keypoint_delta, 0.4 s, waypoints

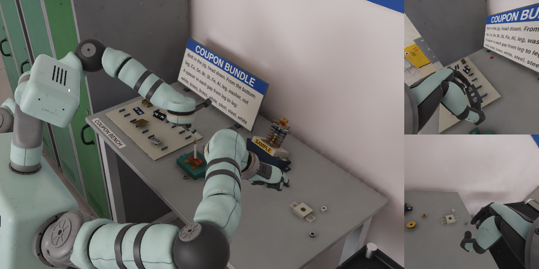R 159 780 808, 8 93 37, 98 0 -22, 11, tips 14 23 91, 14 56 92, 6 37 62. L -48 863 1160, 34 90 26, 61 0 -79, 26, tips 13 -13 91, 13 -66 92, 5 -37 54. Base. Camera 937, 0 61 79, 100 0 0

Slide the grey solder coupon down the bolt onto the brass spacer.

R500500500t500500500i500500500m500500500 L509452419490500510508500486t500494499i501505499m500499499
